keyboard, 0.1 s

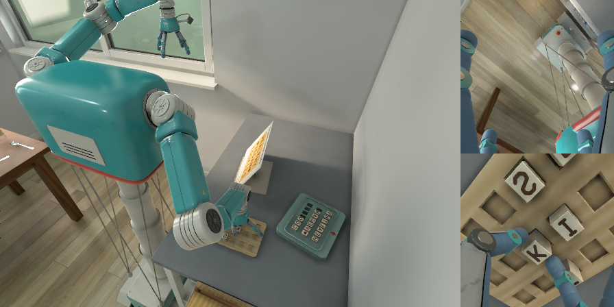R 27 863 547, -1 100 -1, 37 2 93, 28, tips 0 -21 123, 96 0 108, 0 21 123, -96 0 108. L -246 325 1072, 0 100 0, 92 0 -39, 126, tips 0 73 123, 73 0 123, 0 -73 123, -73 0 123. Base. Camera 894, 0 65 76, 100 0 0

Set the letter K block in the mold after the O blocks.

R> x10
